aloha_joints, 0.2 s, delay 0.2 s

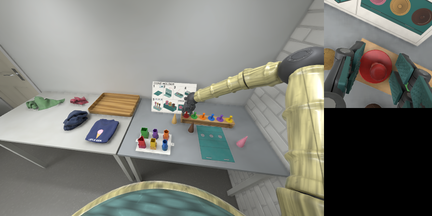R joints 115 21 35 96 -90 -34 65, 850 -112 901, 34 5 -94, 15 -99 0, 49. Torso joints 713. Base. Camera 134 11 1569, 74 10 -66, 13 -99 0
[2.002, 0.369, 0.617, 1.683, -1.569, -0.596, 1.127, 0.44, 0.713, 0.000, 0.000, 0.000]

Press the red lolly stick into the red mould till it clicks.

[2.001, 0.370, 0.616, 1.682, -1.567, -0.596, 1.125, 0.08, 0.713, 0.000, 0.000, 0.000]
